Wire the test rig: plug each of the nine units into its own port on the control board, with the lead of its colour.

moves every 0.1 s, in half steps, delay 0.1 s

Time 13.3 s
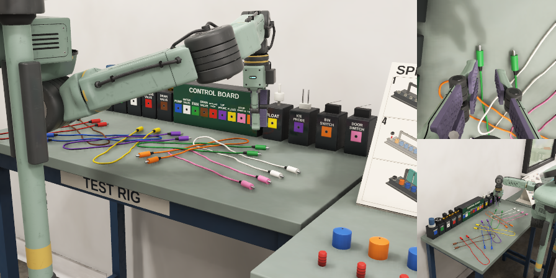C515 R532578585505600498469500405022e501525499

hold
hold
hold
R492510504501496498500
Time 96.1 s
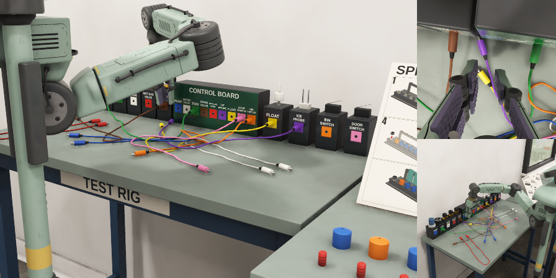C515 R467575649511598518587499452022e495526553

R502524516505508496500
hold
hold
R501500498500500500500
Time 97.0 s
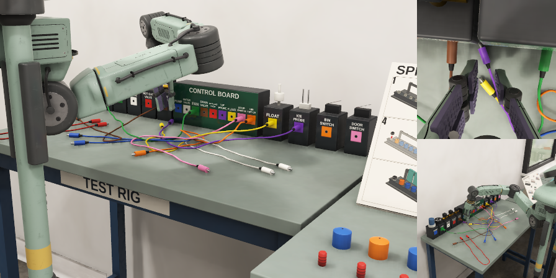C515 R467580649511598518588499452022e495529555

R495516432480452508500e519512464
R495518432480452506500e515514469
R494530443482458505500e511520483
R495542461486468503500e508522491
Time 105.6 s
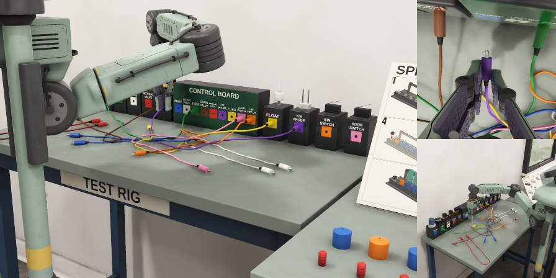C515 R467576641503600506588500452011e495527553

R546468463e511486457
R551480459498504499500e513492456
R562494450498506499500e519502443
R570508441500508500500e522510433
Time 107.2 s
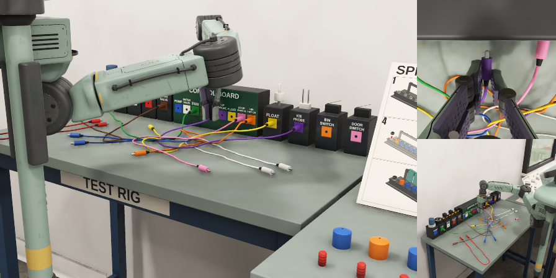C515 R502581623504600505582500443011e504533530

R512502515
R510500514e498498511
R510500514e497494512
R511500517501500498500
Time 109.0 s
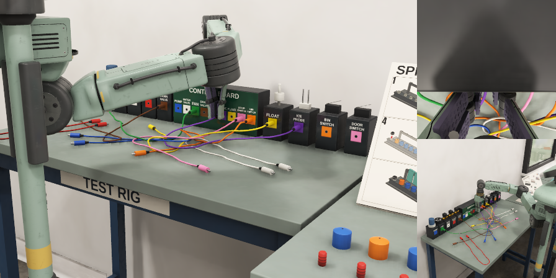C515 R505582628504600506582500443011e503533535

hold
hold
hold
hold
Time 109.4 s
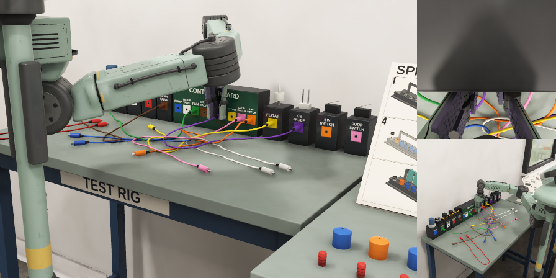C515 R506582628504600506582500443021e503533535

hold
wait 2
R498480496
R493456493500498500500
R477440492500488500500e492466495
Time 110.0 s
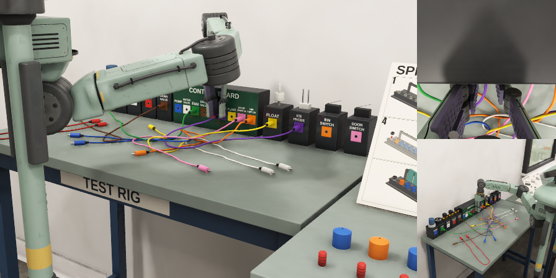C515 R505578628504600506583500444021e503532535

R457436496500474500500
R431454510500456500500
R411482523499444502500
R402504529499440502500e492504538
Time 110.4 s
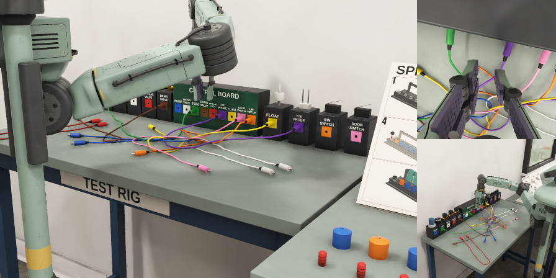C515 R493567628503600507594500466021e501527536

R402512529500438500500e491506539
R405514528500440500500e490512544
R409518529500442500500e489516546
R409526529500440500500e487520549
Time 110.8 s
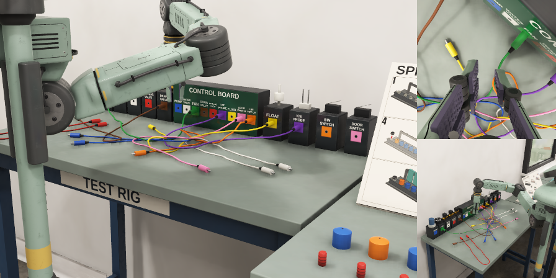C515 R475569633500600507600500506021e499528545

R413534527499444502500e486526551
R440538518499460502500e491524535
R467538510502476501500e498522518
R491524503e501516506
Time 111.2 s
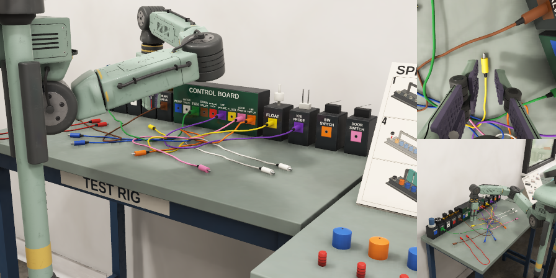C515 R456577639497600506589500546021e496533555

R497508501e500502500
R500500500500500500500e500500500
hold
hold
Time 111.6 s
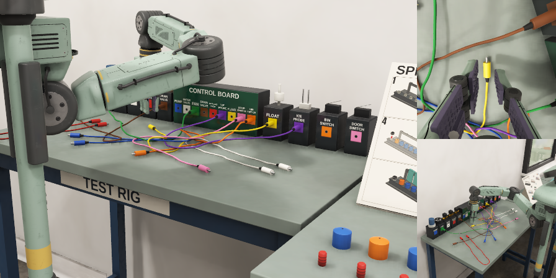C515 R455579639497600506587500548021e496535555

R507510493
R511522483500498500500
R514540478500496500500
R513552480500494500500e514526478
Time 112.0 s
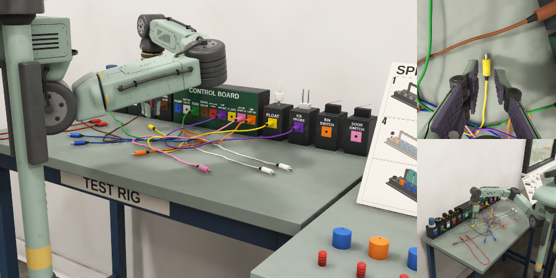C515 R457583637497600506587500549021e497536553

R508550488e510522485
R502536497e504514493
R500520500
hold
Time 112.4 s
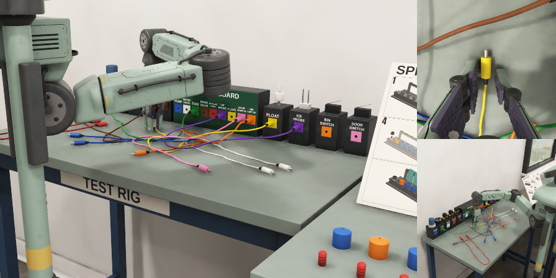C515 R458592635497600506586500551021e500541550

hold
R499502502500500500478
hold
hold
hold
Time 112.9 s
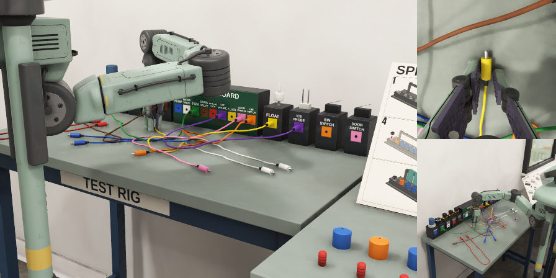C515 R458592635497600506586500551014e499541550

hold
hold
hold
hold
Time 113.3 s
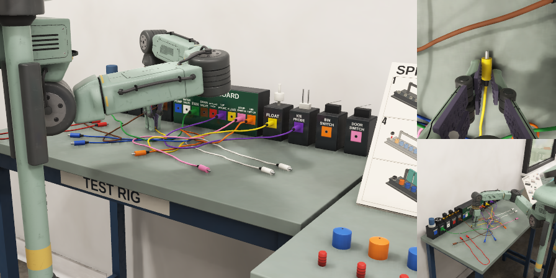C515 R458592635497600506586500551011e500541550

hold
hold
R500476500
R503450499500506500500
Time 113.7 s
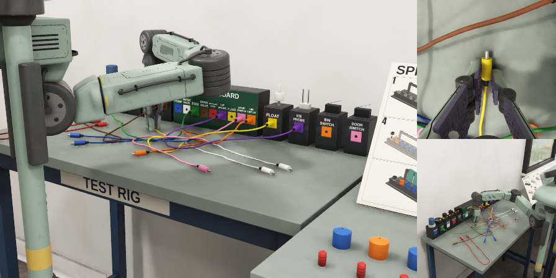C515 R458592635497600506586500551011e500541550

R513420492500526500500
R527404484500544500500e496442481
R543412478499548502500e499444468
R554434473499544502500e503460463
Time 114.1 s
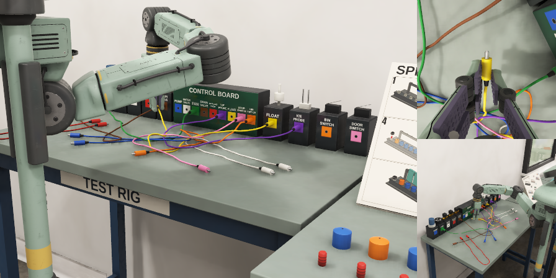C515 R462574633498600507595500531011e499533548

R554458473500538500500e504476464
R550474475500532500500e505484463
R565482466498538499500e507486457
R584490457498546499500e510490444
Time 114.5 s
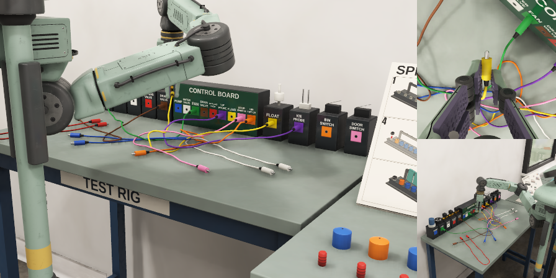C515 R475565627499600507600500502011e500527540

R584506457500546500500e511500443
R573522462500542500500e510506449
R558530471498536499500
R551532476498532499500
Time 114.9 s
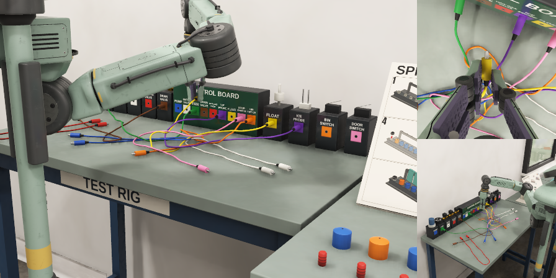C515 R492567618502600507595500468011e502526528

R560544485501536498500
R569554490501540498500
R556552506500524500500
R537540520500508500500e502514516
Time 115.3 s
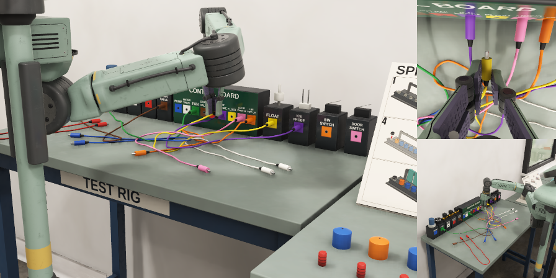C515 R504576615504600506584500446011e504531523

R515520517
R504504505
hold
hold
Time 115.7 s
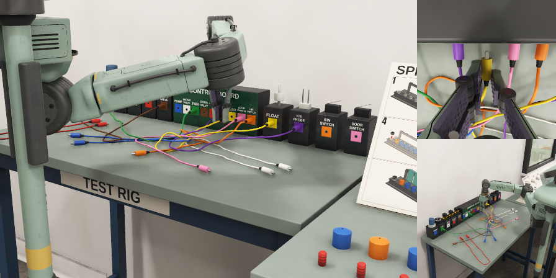C515 R509582618504600506582500443011e504533525

R504500508
R509500515
R511500517
R512500515
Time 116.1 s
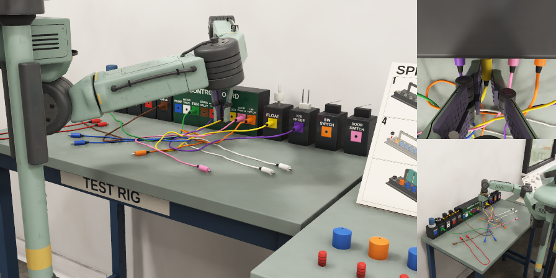C515 R510582620504600506583500444011e504533527

R512500515
R511500517
R512500518501500498500
R515500522
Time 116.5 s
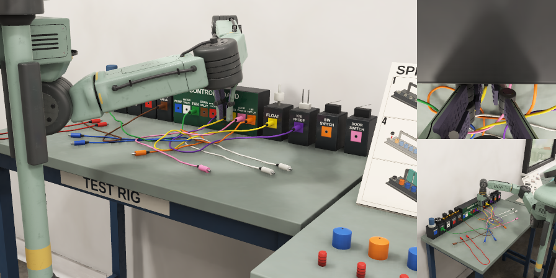C515 R512581623503600505583500444011e504534530

R514502519
hold
hold
hold
R506502506
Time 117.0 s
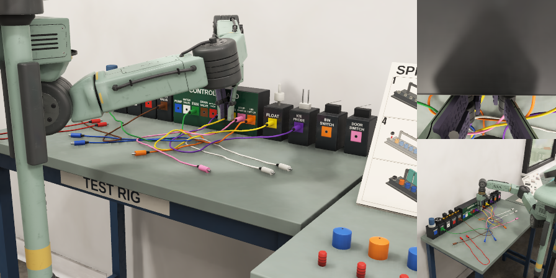C515 R512581624503600504583500444011e504534533

R502502504
R502502501
R500500500
R500500500
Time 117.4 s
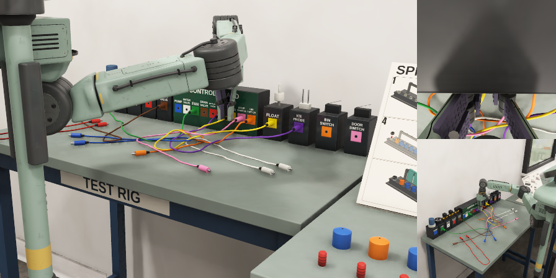C515 R512582624504600505583500444011e504534531

hold
hold
R500500500500500500511
hold
hold
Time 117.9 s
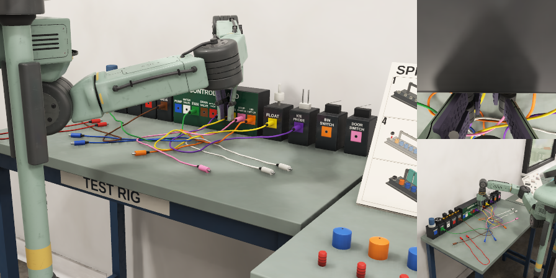C515 R512582624504600506583500444014e504534531

hold
hold
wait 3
R496476495e497482498
R492452487500504500500e495470489
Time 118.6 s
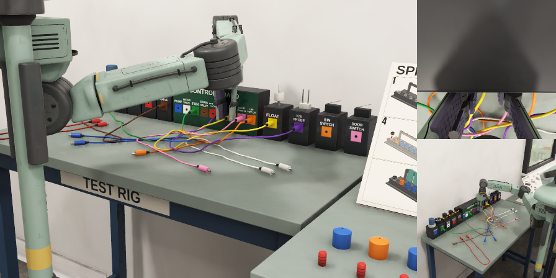C515 R512582624504600506583500444022e504534531

R487434465500520500500e494462470
R484434441500540500500e494458448
R483458417500554500500e495466425
R481484399499564502500e493474405
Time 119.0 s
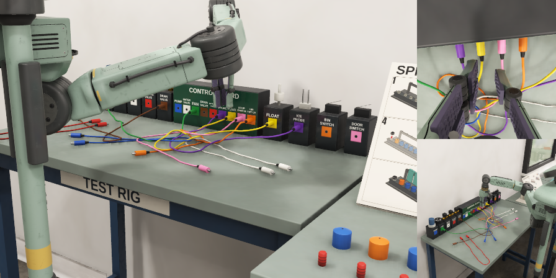C515 R510569616505600505573500431022e503526524

R481500387499572502500e488480394
R482508385499572502500e481482394
R480510384499574502500e473484391
R480510384499574502500e464482395
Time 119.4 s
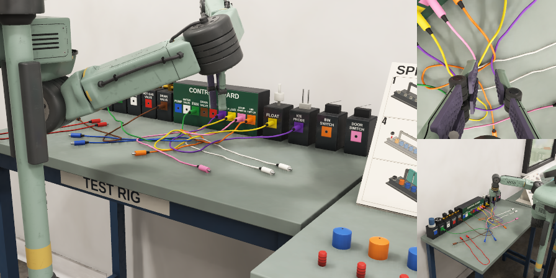C515 R506568592507600502529500404022e500521502

R480510381499576502500e455484394
R480510384499574502500e448486397
R482512392499568502500e447494405
R483512398499564502500e457522412
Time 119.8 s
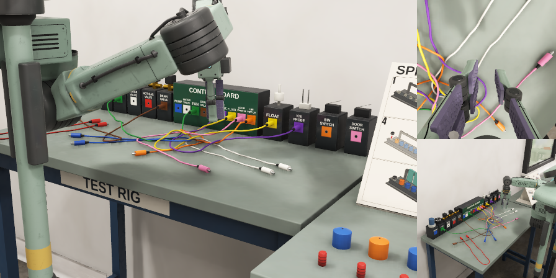C515 R503569570508600499481501402022e491517478

R483520398499566502500e455530415
R484530401499566502500e441516418
R487538429499548502500
R493540460499528502500
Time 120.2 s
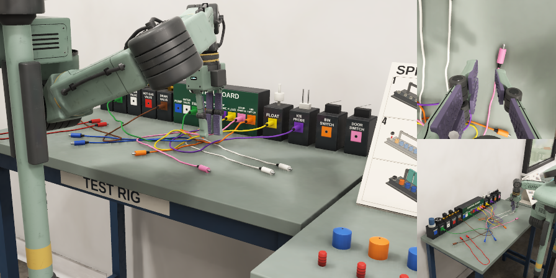C515 R499574545506600496432501427022e480521459

R498526484499514502500
hold
R498500499
hold
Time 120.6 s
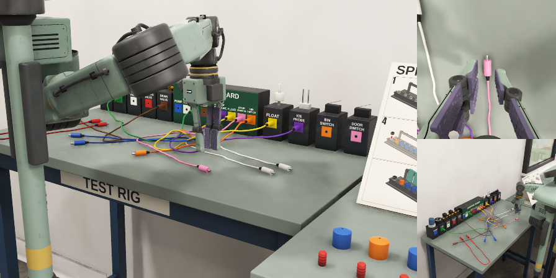C515 R498579540504600495422500437022e477523455

R499502502
R495510508500498500500
R488522514
R486540515500496500500
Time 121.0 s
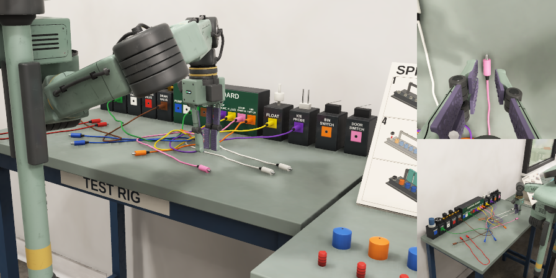C515 R497580540504600495423500437022e477523455

R487552513
R492548509500498500500
R498534503
R498518499
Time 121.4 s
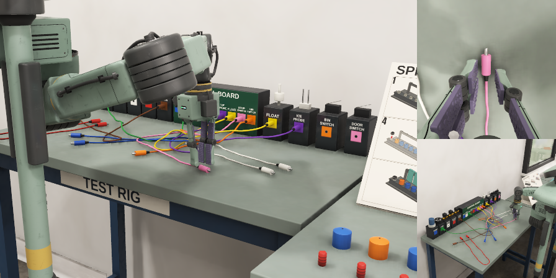C515 R495590543504600494424500435022e481527457

hold
R501502498
hold
R501502498500500500478
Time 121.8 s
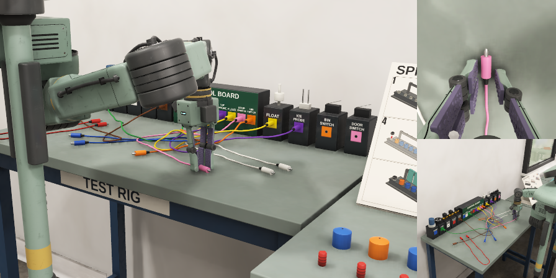C515 R495592543505600495424500435022e481528457

Re497492501
hold
hold
R500500500
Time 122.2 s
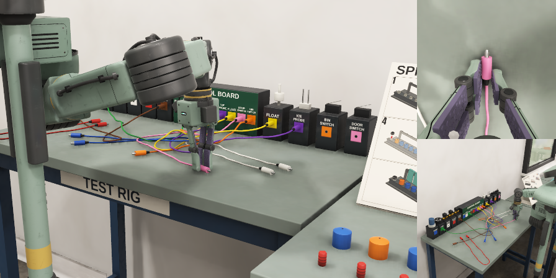C515 R495592543505600495424500435012e480527456

hold
hold
hold
hold
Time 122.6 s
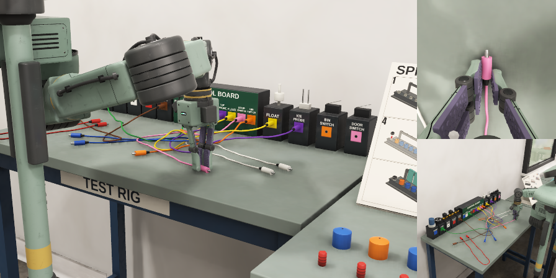C515 R495592543505600495424500435011e480527456

hold
R500476500500498500500
R502448501500494500500
R517422504498474503500
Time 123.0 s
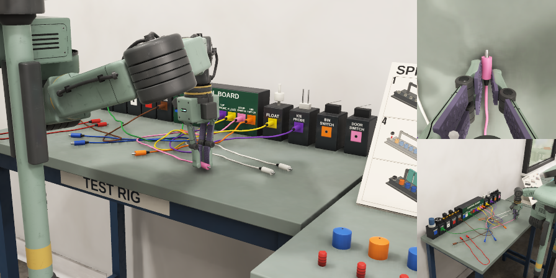C515 R495589543505600495425500434011e480527456

R537408505495454504500
R567416511495442504500
R590432516493438503500e535494545
R601450518494440501500e537498549
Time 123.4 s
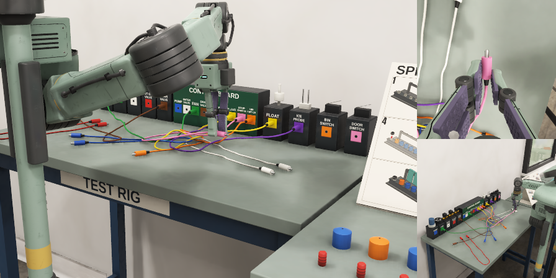C515 R506570545504600494453497412011e482524460

R603462518496442499500e536502548
R610472518494440498500e539506554
R618482520492436497500e540508560
R623496521492434497500e538508563
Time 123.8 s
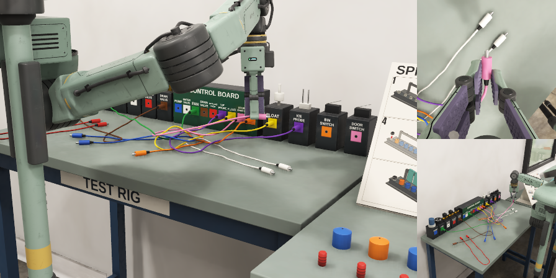C515 R529562549506600492496493400011e491524472

R623508521493436496500e534514561
R617522519496440495500e532520557
R610532518496442495500e529520555
R608540518494440494500e524524551
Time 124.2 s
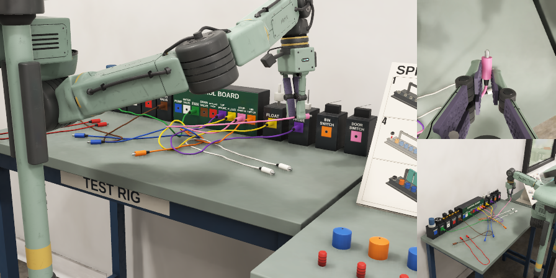C515 R554565554510599492541489409011e498527486

R608546521496438492500e526528558
R606552529496440492500e523530563
R598556533496446492500e520530568
R572552536497466493500
